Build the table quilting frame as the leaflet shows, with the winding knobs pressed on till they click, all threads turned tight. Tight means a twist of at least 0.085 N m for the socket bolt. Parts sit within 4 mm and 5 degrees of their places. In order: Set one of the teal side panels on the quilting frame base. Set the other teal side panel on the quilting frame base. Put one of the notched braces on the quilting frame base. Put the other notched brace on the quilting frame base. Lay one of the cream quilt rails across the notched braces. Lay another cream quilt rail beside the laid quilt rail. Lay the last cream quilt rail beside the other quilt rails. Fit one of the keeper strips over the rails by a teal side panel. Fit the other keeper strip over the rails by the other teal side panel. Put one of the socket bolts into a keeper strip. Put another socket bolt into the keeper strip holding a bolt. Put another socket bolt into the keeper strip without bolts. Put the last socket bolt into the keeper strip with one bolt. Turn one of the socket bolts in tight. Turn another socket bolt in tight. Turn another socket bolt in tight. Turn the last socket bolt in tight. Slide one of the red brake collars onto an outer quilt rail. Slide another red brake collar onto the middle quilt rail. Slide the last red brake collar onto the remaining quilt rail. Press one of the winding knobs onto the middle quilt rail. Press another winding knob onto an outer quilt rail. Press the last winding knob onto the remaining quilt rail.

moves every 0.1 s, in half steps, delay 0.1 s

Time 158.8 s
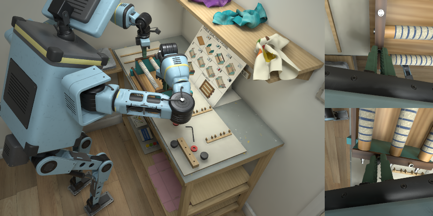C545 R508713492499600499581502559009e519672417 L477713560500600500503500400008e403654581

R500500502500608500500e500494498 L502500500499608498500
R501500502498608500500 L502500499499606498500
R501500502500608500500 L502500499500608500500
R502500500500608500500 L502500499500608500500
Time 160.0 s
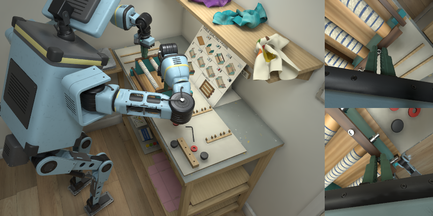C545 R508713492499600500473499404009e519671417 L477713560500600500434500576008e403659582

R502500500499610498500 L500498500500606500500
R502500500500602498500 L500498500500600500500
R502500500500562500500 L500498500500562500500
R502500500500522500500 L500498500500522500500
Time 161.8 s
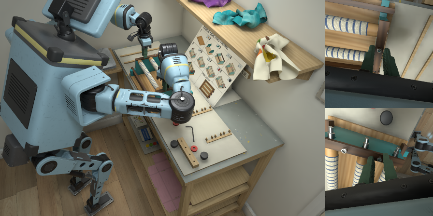C545 R508713492499600499459499409019e519671417 L477713560500600500446500584018e403659582

R500500498500392500500 L500500500500392502500
R500502498500392500500e500496500 L500500498500394500500
R500500500500392500500 L500500500500392500500
R500500500500392500500 L498500500500392500500
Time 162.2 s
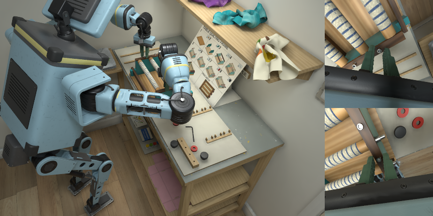C545 R508713492499600499539500408019e519671417 L477713560499600500402500519018e403658581

R500500500502390500500 L500500500500392500500e498488500
R500500500502390500500 L500500500500392500500
R500500500500392500500e500496500 L500500500500392500500
R500500500500392500500 L500500500500392500500
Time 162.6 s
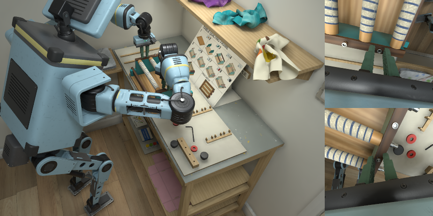C545 R508713492499600499594501466019e519671417 L477713560500600500419499441018e403656581

R500500502502392500500 L500500500500394500500
R500502500500392500500 L500502500500394500500
R500498500500392500500 L500500500500392500500
R500498500500392500500e500496498 L500498500500392500500
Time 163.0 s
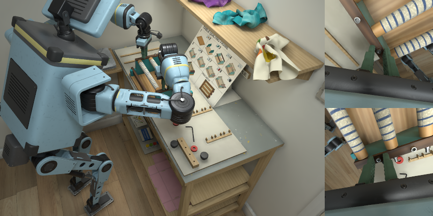C545 R508713492499600499589501546019e519672417 L477713560500600500488500401018e403654581

R500500500500392500500 L500498500500392500500
R500500500502390500500 L500500500500392500500
R500500500502390500500 L500502500500394500500e501486496
R500500500500392500500 L500500500500392500500
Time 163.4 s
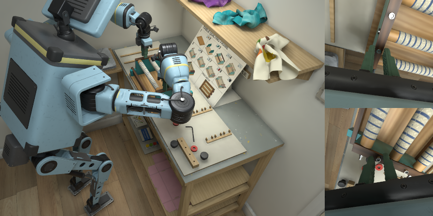C545 R508713492499600499526501596019e519672417 L477713560500600500564500423018e402652580

R500500500500392500500e500498500 L500498500500392500500
R500500500500392500500 L500500500500394500500
R500500500500392500500 L500500500500392502500
R500500500500392500500 L500500500500392502500
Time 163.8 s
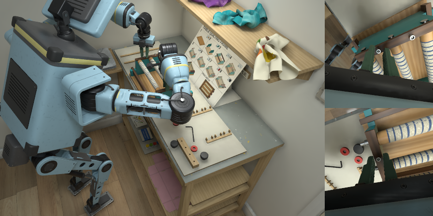C545 R508713492500600499447500585019e519672417 L477713560500600500600500494018e403649580

R500500500500392500500e500496498 L500500500500392500500
R500500500500392500500 L500500500500392500500
R500500500500398500500 L500500500500400500500
R500500500500436500500 L500500500500438500500
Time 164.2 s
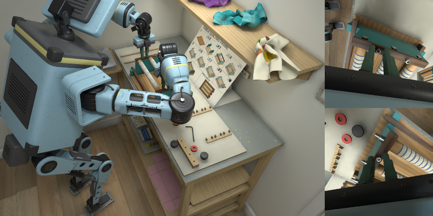C545 R508713492500600499402500520019e519672417 L477713560500600500573500569018e403647579

R500500500500478500500
R500500500 L500500500500498500500
hold
R500500500500508500481 L500500500500508500482
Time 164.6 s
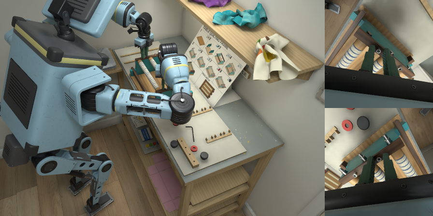C545 R508713492500600499400500501019e519672417 L477713560500600500559500581018e403647579

R500500500500546500500 L500500500500546500500e500500500
R500500500500588500500 L500500500500586500500
R500500500500606500500 L500500500500604500500
R500500500500608500500e500496500 L500500500500606500500
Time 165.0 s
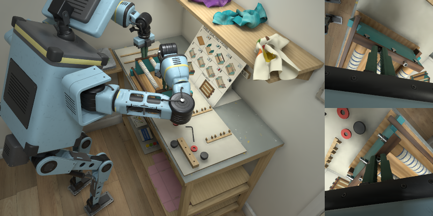C545 R508713492500600500410500544008e519672417 L477713560500600500588500548008e403648579

R500500500500608500500 L500500500500608500500
R500500500500610500500 L500500500500608500500
R500500500500608500500 L500500500500606500500
R500500500500608500500e500494498 L500500500500608500500
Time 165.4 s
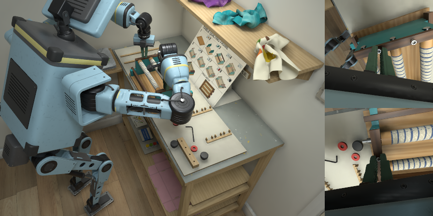C545 R508713492500600499471501596008e519672417 L477713560500600500595501469007e403651580

R500500500500608500500 L500500500500608500500
R500500502500610502500 L500500500500608500500
R500500502500610502500 L500500500500608500500e500504502
R500500500500608500500 L500500500500608500500
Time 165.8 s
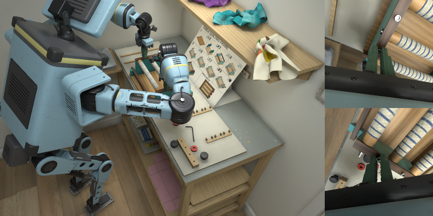C545 R508713492499600499551502586008e519672417 L477713560500600500542500409007e403653581

R500500500500608498500 L500500500500608500500
R500500502500608500500 L500500500500606500500
R500500502500608500500e501494502 L500500500500606500500
R501500502500610500500 L500500500500608500500e500506502
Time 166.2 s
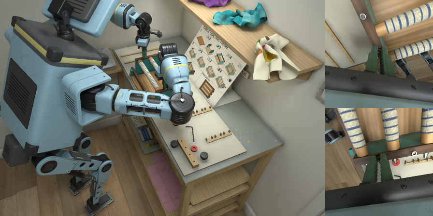C545 R508713492499600499598501521008e519671417 L477713560500600500463500407007e403656581

R502500500500608500500 L500500500500608500500
R502500500500608500500 L502500500500608500500
R502500500500610500500 L502500500500608500500
R502500500498604500500 L502500500500602500500
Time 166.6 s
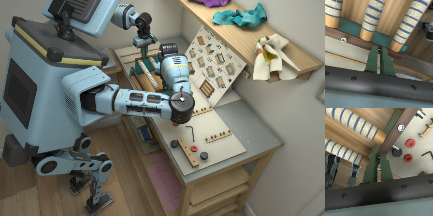C545 R508713492499600500582501443008e519671417 L477713560500600500407500463007e403657581

R500500500500476500500 L500500500500476500500
hold
hold
hold
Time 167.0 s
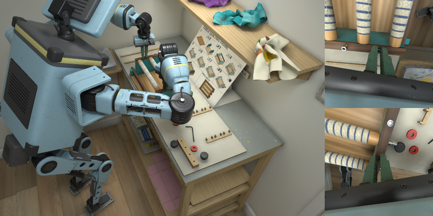C545 R508713492499600499582501443008e519672417 L477713560500600500407500463007e403657582

hold
L500500500500546500500
L500500500500592500500
L500500500500608500500
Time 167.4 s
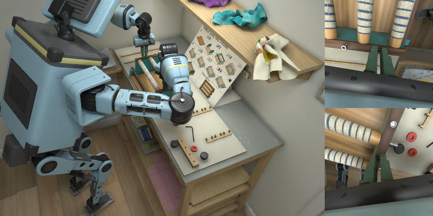C545 R508713492499600500582501443008e519672417 L477713560500600500401500486008e403658582

R500500500 L500500500500468500500
hold
hold
hold
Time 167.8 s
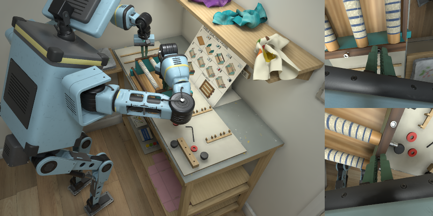C545 R508713492499600500582501443008e519672417 L477713560500600500402500483008e403658582

hold
R500500500500530500500 L500500500500534500500
R500500500500560500500 L500500500500568500500
R500500500500572500500 L500500500500580500500
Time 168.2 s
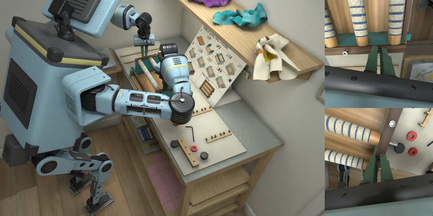C545 R508713492499600500573501431008e519672417 L477713560500600500400500499008e403659582

R500500500498570500500 L500500500500576500500
R500500500498554500500 L500500500500558500500
R500500500500534500500 L500500500500538500500
R500500500500526500500 L500500500500530500500
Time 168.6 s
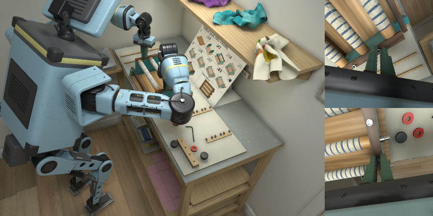C545 R508713492499600499536500407009e519672417 L477713560500600500411500546008e403660582

R500500500500524500500 L500500500500528500500
R500500500500524500500 L500500500500526500500
R500500500500528500500e500494498 L500500500500530500500
R500500500500544500500 L500500500500550500500e496494501
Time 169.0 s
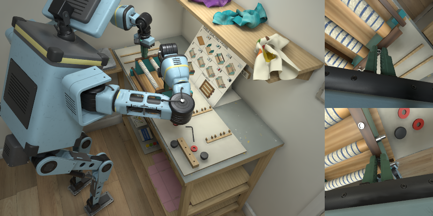C545 R508713492499600500518500402009e519672417 L477713560500600500423500563008e403660582

R500500500500562500500 L500500500500570500500
R500500500500570502500 L500500500500578500500
R500500500500572502500 L498500500500580500500
R500500500498572500500 L500500500500580500500
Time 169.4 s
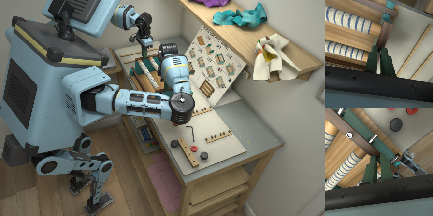C545 R508713492498600500472499404009e519672417 L477713560500600500465500594008e403660582

R500500500498568500500 L500500500500574500500
R500500500500544500500 L500500500500546500500
R500500500 L500500500500518500500
hold
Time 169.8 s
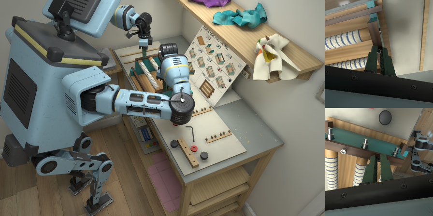C545 R508713492499600500437499422009e519672417 L477713560500600500507500600008e403661582

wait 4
L500502500
hold
hold
R500500500500500500511 L500502500500500500512
hold
hold
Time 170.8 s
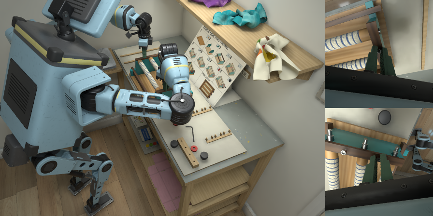C545 R508713492499600500437499422018e519672417 L477713560500600500507500600018e403661582

hold
R500492500500496500500 L500492500500496500500
R502478500500490500500 L502478500500490500500
R503474503500476500500 L504474501500476500500
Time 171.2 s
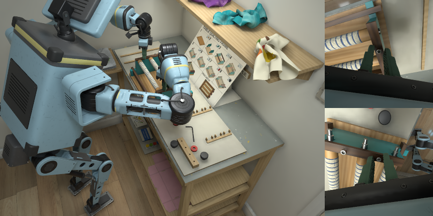C545 R508712492499600500439499421020e519671417 L477712560499600500505500600020e403660581

R503484503500460500500e501488504 L504484501500460500500
R503492503500450500500 L503492503500450500500
R506494501500444500500 L503494503500446500500
R506494501500444500500 L505496503500442500500
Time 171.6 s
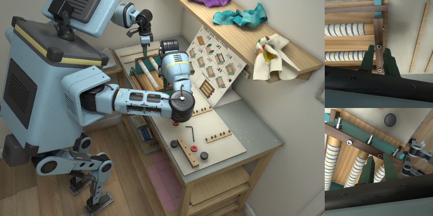C545 R509708492499600500467499406020e519670418 L478709561499600500474500597020e404658581

R506496501500444500500 L505496503500442500500
R505496503502444500500 L505496503500442500500
R505496503502444500500 L505498503500442500500
R508498502500436498500 L506498501500438500500e501490496
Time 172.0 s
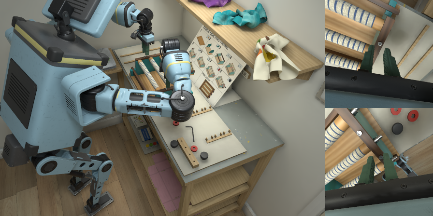C545 R510707493498600500509500400020e519670418 L479708562499600500435500576020e404657580

R508498502500424498500 L506498501500432500500
R509498504500416500500e501494504 L507498504500422500500
R511498505500408500500 L507498504500410500500
R511498505502404500500 L507498504500404500500
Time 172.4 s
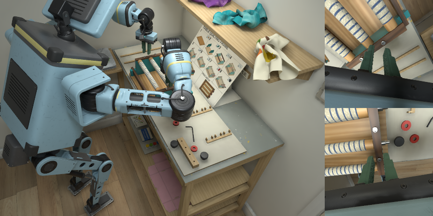C545 R512707493499600499563500422020e519670419 L480708562499600500405499530020e405656579

R509498504502402500500 L507498504500404500500
R509500504500402498500 L507498504500418500500
R511500505500402498500 L506498501500436500500
R511500505500404500500e500496500 L504498501500448500500
